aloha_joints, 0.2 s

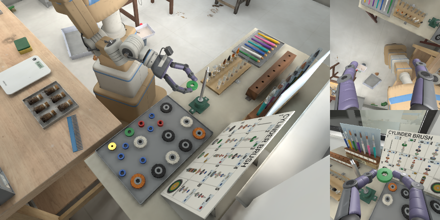R joints 8 -10 25 118 -29 -55 93, 528 -333 230, 93 -2 -37, -2 -100 0, 35, tips 0 -27 146, 0 25 146. L joints 148 -1 -146 66 -78 73 -137, 421 214 479, 0 0 -100, 0 -100 0, 126, tips 0 75 146, 0 -74 147. Torso joints 575. Base. Camera 622 -822 804, -20 51 -83, 93 37 1
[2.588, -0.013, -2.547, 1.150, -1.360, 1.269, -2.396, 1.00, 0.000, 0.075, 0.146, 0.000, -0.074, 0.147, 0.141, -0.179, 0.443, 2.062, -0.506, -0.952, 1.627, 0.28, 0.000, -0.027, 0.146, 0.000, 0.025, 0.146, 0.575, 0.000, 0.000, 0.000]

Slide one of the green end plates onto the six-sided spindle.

[2.587, -0.011, -2.544, 1.152, -1.361, 1.266, -2.394, 1.00, 0.000, 0.075, 0.146, 0.000, -0.074, 0.147, 0.196, -0.151, 0.313, 2.081, -0.456, -1.049, 1.659, 0.16, 0.000, -0.018, 0.144, 0.000, 0.012, 0.143, 0.575, 0.000, 0.000, 0.000]
